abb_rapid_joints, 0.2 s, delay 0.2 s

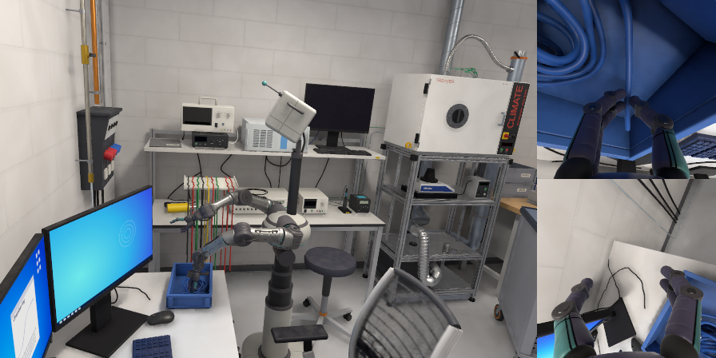R joints 122 -16 30 47 104 50 47, 547 -31 1030, 79 -25 -56, -61 -40 -69, 70, tips 0 -41 96, 8 40 97, -8 40 97. L joints 103 6 20 57 -40 -41 -45, 475 173 797, 21 8 -97, -33 94 1, 3, tips 0 8 98, 8 -6 99, -8 -5 99. Torso joints 276. Camera 500 1701 1756, -21 -94 -26, -98 20 8
T_ROB_R: MoveAbsJ [121.7,-16.1,30.3,47.2,103.9,50.4,46.5], vmax, fine, tool0;
T_ROB_R: g_MoveTo 69.7;
T_ROB_R: Set_thumb [0.0,-41.1,96.0];
T_ROB_R: Set_index [7.6,39.7,97.0];
T_ROB_R: Set_middle [-7.6,40.2,97.3];
T_ROB_L: MoveAbsJ [103.0,6.3,20.1,57.0,-40.2,-40.7,-45.0], vmax, fine, tool0;
T_ROB_L: g_MoveTo 2.6;
T_ROB_L: Set_thumb [0.0,8.4,98.2];
T_ROB_L: Set_index [7.6,-5.9,98.6];
T_ROB_L: Set_middle [-7.6,-5.2,98.6];
Set_torso [275.6];

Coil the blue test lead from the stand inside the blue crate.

T_ROB_R: MoveAbsJ [121.7,-16.1,30.2,47.3,103.8,50.4,46.6], vmax, fine, tool0;
T_ROB_R: g_MoveTo 70.2;
T_ROB_R: Set_thumb [0.0,-41.5,96.5];
T_ROB_R: Set_index [7.6,40.0,97.0];
T_ROB_R: Set_middle [-7.6,39.9,97.5];
T_ROB_L: MoveAbsJ [106.1,4.8,15.6,62.6,-37.2,-39.3,-30.5], vmax, fine, tool0;
T_ROB_L: g_MoveTo 0.0;
T_ROB_L: Set_thumb [0.0,-15.1,84.3];
T_ROB_L: Set_index [7.6,11.6,88.8];
T_ROB_L: Set_middle [-7.6,12.0,89.7];
